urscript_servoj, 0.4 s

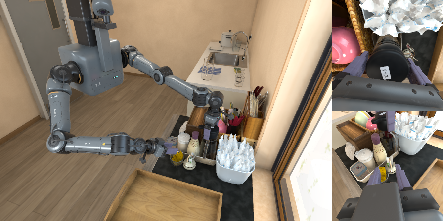R joints 43 34 -39 85 -54 1 40, 619 -76 189, 36 81 -47, 92 -38 6, 39. L joints 77 -11 -3 13 28 -91 164, 723 146 197, 0 0 -100, 0 -100 0, 94. Torso joints 517. Base. Camera 1010 -684 877, -49 69 -54, 81 58 1
servoj([0.7521, 0.5958, -0.6841, 1.4805, -0.9414, 0.0200, 0.7033]) # right
rq_move(149) # right
servoj([1.3403, -0.1919, -0.0495, 0.2337, 0.4815, -1.5801, 2.8569]) # left
rq_move(1) # left
set_torso([0.517])
set_base([0.000, 0.000, 0.0000])

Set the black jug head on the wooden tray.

servoj([1.3434, -0.1905, -0.0476, 0.2294, 0.4709, -1.5796, 2.8670]) # left
rq_move(57) # left
